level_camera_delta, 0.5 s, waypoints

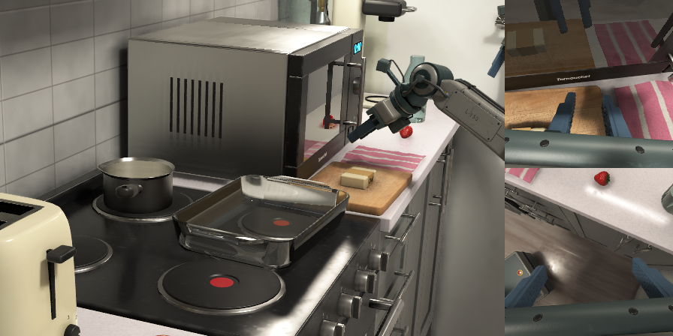R 657 368 2138, -42 90 -9, -15 3 99, 110. L 247 445 1772, -62 67 41, 56 0 83, 33. Camera 1451, 1 29 96, 100 -4 0

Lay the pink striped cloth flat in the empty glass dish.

R501500500 L504531588502516503490
